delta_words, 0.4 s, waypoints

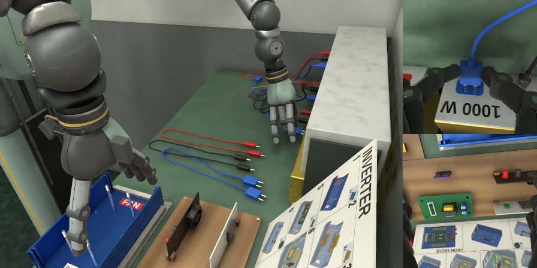R -159 352 337, 0 100 0, 42 0 91, 126, tips 0 -75 145, 23 74 147, 0 74 147, -23 74 147. L 222 524 767, 28 94 -22, 46 7 88, 20, tips 0 21 144, 23 -77 146, 0 -17 146, -23 -77 145. Base. Camera 567, -4 57 82, 100 7 0

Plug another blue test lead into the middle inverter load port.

R right 0 L right 4 near 2 close 16t500485495i500500500m500523490r500501501 B500500500
